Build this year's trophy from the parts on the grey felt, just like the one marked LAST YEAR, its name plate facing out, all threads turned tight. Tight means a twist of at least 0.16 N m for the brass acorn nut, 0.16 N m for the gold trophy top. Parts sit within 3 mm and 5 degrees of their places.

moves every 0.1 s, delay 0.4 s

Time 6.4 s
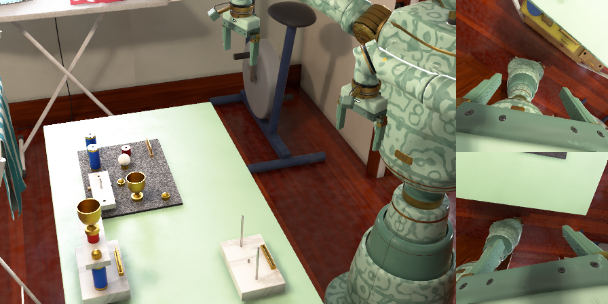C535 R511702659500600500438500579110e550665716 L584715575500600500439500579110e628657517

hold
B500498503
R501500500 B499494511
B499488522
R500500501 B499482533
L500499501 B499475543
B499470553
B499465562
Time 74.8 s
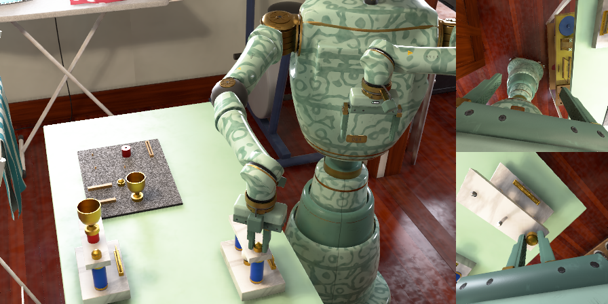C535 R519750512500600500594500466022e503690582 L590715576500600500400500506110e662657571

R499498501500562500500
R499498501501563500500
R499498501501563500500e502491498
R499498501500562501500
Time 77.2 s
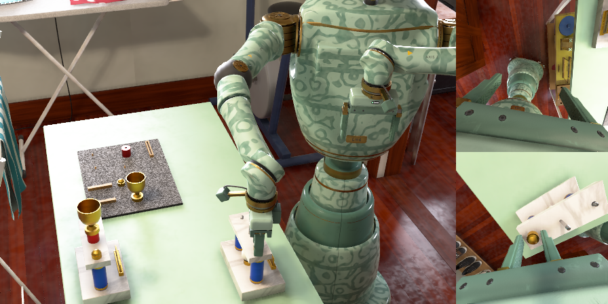C535 R519750512500600500490500599033e505677580 L590715576500600500400500506110e662657570

R500499501500437501500
R500500501500438500500
R499500501501438500500
R500500501500438500500
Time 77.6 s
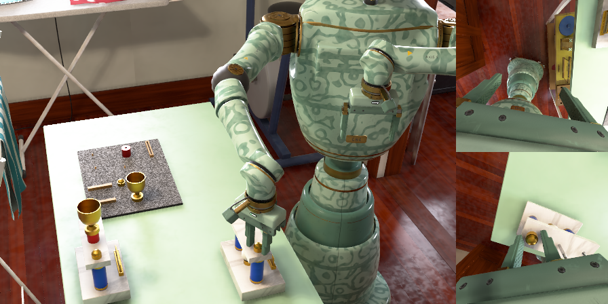C535 R519750512500600500416500554033e504680581 L590715576500600500400500506110e662657570

R501500501500438500500
R500500501500437500500e500504501
R500500501500437501500
R500499501499438500500
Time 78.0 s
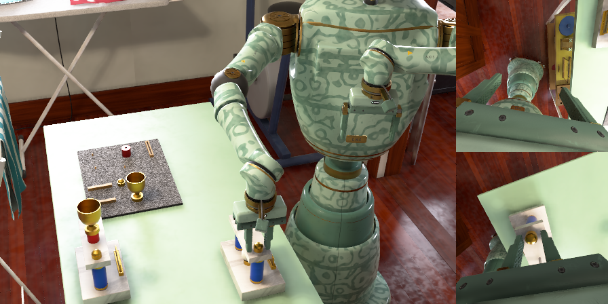C535 R519750512500600500402500478033e503683581 L590715576500600500400500506110e662657570

R500500501500438500500
R500500500500438500500
R501500500500438500500e501504500
R500499500499438500500
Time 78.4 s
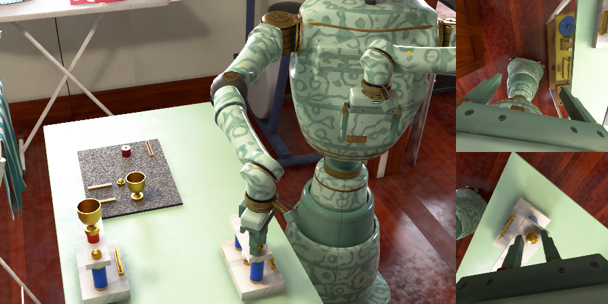C535 R519750512500600500467500406033e503686582 L590715576500600500400500506110e662657570

R500499500499438500500
R500500501500437500500
R501500501500437500500
R501499500500438500500e502503500
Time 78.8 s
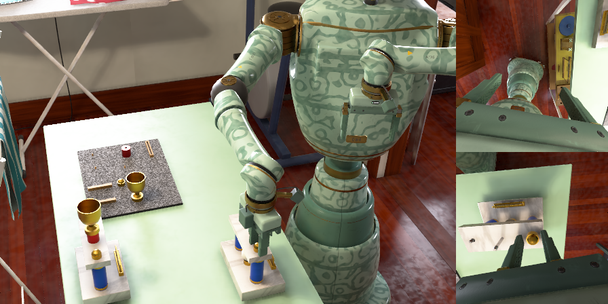C535 R519750512500600500553500415033e503689582 L590715576500600500400500506110e662657570

R500500500500442500500
R500500500500463500500
R500500501500485500500
hold
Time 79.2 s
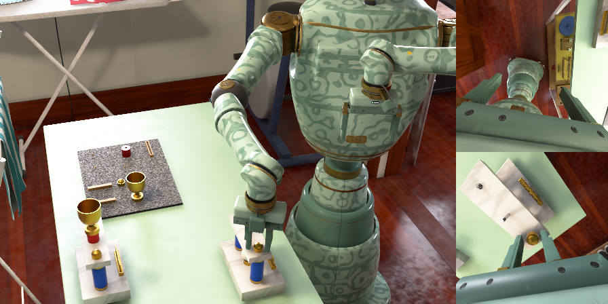C535 R519750512500600500597500478033e503691582 L590715576500600500400500506110e662657570

hold
R500499500499525500467
R500499500499550500500
R500499501500562500500
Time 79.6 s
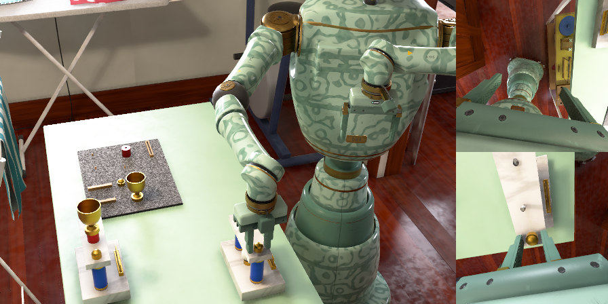C535 R519750512499600500594500533033e504692582 L590715576500600500400500506110e662657570

R499499501500563500500e498492499
R499499501500563500500
R499499501500563500500
R499499501500562500500
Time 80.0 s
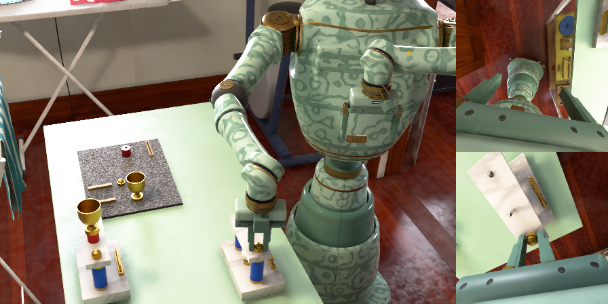C535 R519750512500600500599500489022e503692582 L590715576500600500400500506110e662657570

R499499501500562500500
R499499501500562500500e500491498
R499498501501563500500
R499498501501563500500
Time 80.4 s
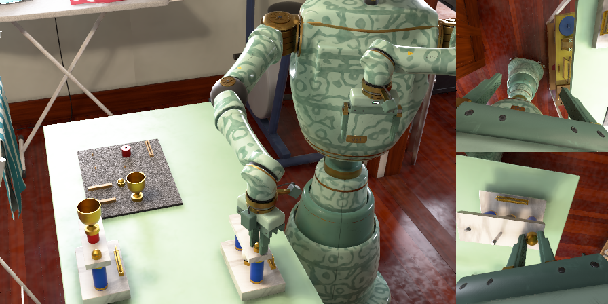C535 R519750512500600500552500415022e503689582 L590715576500600500400500506110e662657571

R500498501500562500500
R500498501500562501500
R500498501500562500500e501491498
R500498501500563500500
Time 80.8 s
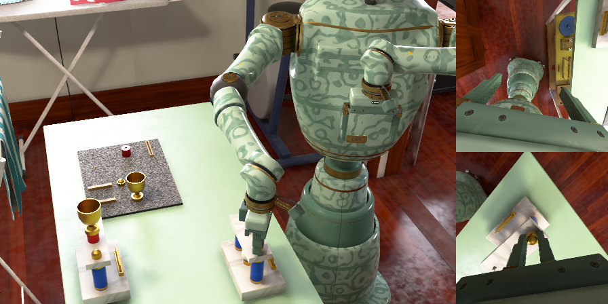C535 R519750512500600500466500406021e503686582 L590715576500600500400500506110e662657570

R500498501500562500500
R500498500500562500500
R499498500500562500500
R499498500500563500500e503490498
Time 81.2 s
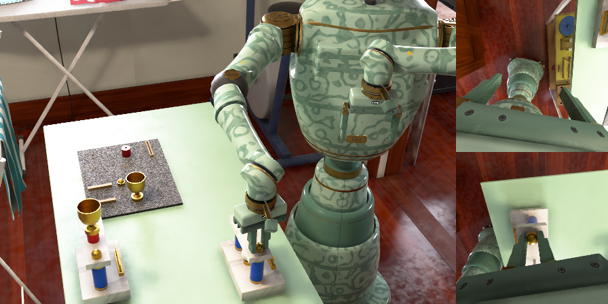C535 R519750512500600500409500458021e503684581 L590715576500600500400500506110e662657570

R499497500500562500500
R499497499500562500500
R499497499499563500500
R499497499499563500500
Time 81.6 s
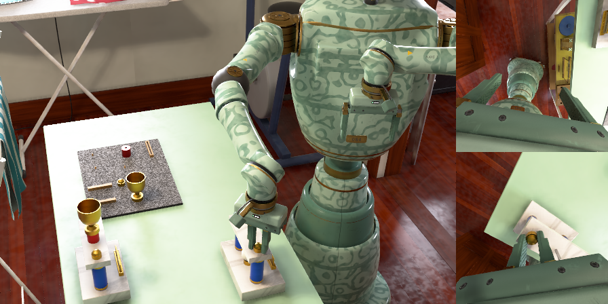C535 R519751512500600500416500554021e504682581 L590715576500600500400500506110e662657570

R499497499499559500500e503489499
R499497499499543500500
R498497499499521501512
R499497499499486501500
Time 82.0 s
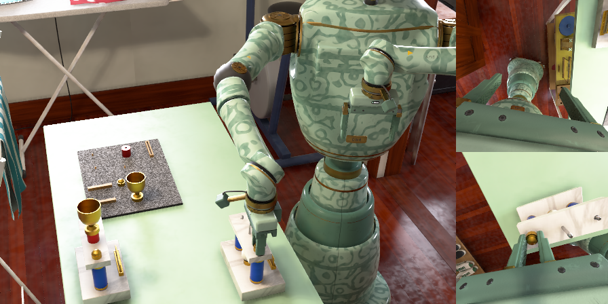C535 R519751512500600501479499598021e505678580 L590715576500600500400500506110e662657570

R500498500500456500500
R501500501501440500500
R500500501500437500500
R500500501500437500500e498505501
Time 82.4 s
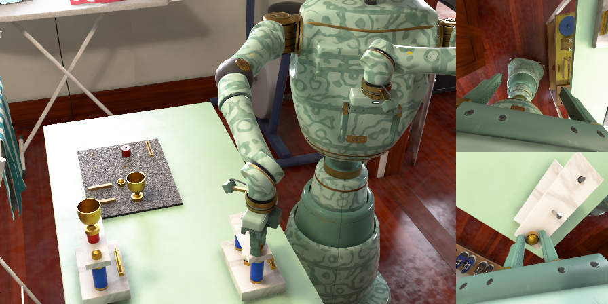C535 R519751512500600500539500592029e506676580 L590715576500600500400500506110e662657570

R500500501500438501500
R501500501500438501500
R501500502500438500500
R500500501500438500500
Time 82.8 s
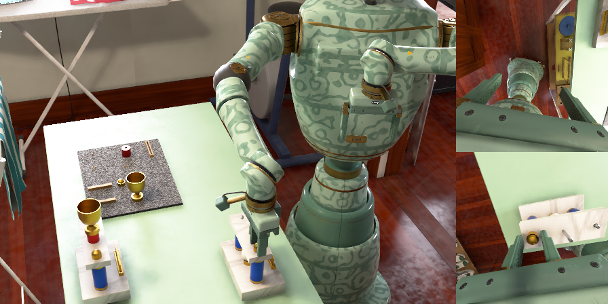C535 R519750512500600500457500590033e504679580 L590715576500600500400500506110e662657570

R500500501500438500500
R500500501500438500500e500505499
R500500501500438500500
R500500501500437500500
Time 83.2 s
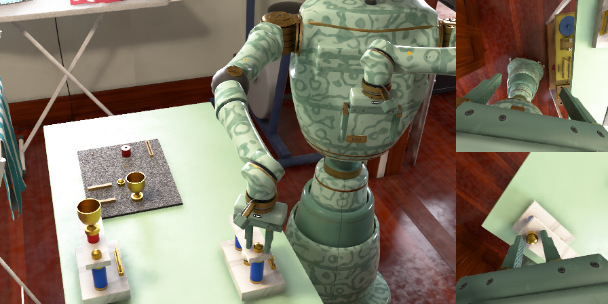C535 R519750512500600500402500522033e503682581 L590715576500600500400500506110e662657570

R500500501500438500500
R500499501500438500500
R500500501500437500500e500504501
R500500500499438500500
